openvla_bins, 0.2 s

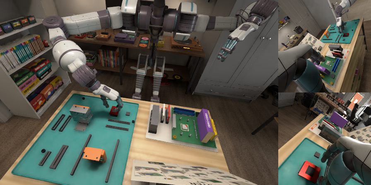R -164 85 794, -5 74 67, 98 16 -10, 42, tips 21 27 153, 34 89 154, 9 89 154. L 505 -221 752, -7 74 67, 75 -40 52, 119, tips 21 12 152, 34 -127 155, 9 -129 155. Base. Camera 694, 7 -74 -67

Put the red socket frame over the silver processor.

128 130 130 128 128 128 89 128 128 128 128 128 128 128 128 128 128 128 128 128 128 128 255 128 128 128 128 128 128 128 128 128 128 128 128
